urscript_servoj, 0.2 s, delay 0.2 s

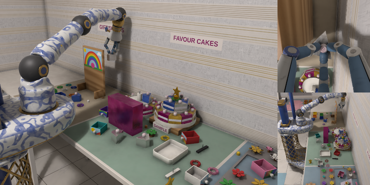R joints -19 58 -14 31 31 88 40, 664 246 1068, -1 33 -95, 87 -46 -16, 12, tips 0 -16 146, 13 8 146, -9 5 143. Torso joints 556. Base. Camera -321 -969 1391, 67 65 -36, 70 -71 2
servoj([-0.3324, 1.0187, -0.2501, 0.5449, 0.5391, 1.5309, 0.7048])
rq_move(234)
set_thumb([0.000, -0.016, 0.146])
set_index([0.013, 0.008, 0.146])
set_middle([-0.009, 0.005, 0.143])
set_torso([0.556])
set_base([0.000, 0.000, 0.0000])

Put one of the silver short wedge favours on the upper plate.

servoj([-0.2464, 0.8675, -0.3106, 0.8665, 0.5595, 1.4302, 0.5591])
rq_move(255)
set_thumb([0.000, -0.011, 0.144])
set_index([0.007, 0.002, 0.143])
set_middle([-0.006, 0.004, 0.142])
set_torso([0.558])
set_base([0.000, 0.000, -0.0001])
